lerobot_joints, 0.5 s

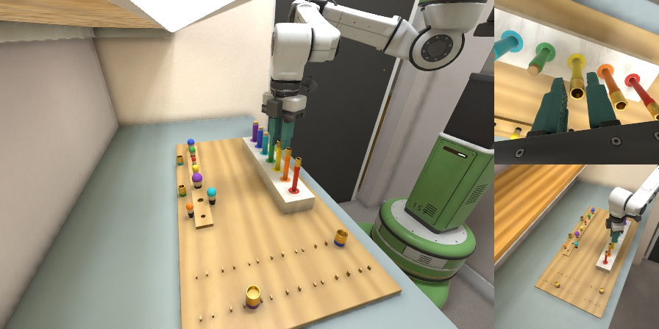R joints 45 105 -99 121 98 -75 44, 800 51 1052, 0 0 -100, -49 87 0, 25. Torso joints 466. Camera 1030 531 1293, -24 -83 -51, -96 28 1
{"j1.pos": 44.8, "j2.pos": 104.9, "j3.pos": -99.1, "j4.pos": 120.8, "j5.pos": 98.4, "j6.pos": -74.5, "j7.pos": 44.1, "grip.pos": 27, "t1.pos": 466.2}

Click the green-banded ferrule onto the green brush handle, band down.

{"j1.pos": 37.4, "j2.pos": 104.2, "j3.pos": -101.2, "j4.pos": 108.3, "j5.pos": 89.8, "j6.pos": -71.3, "j7.pos": 52.5, "grip.pos": 35, "t1.pos": 466.4}
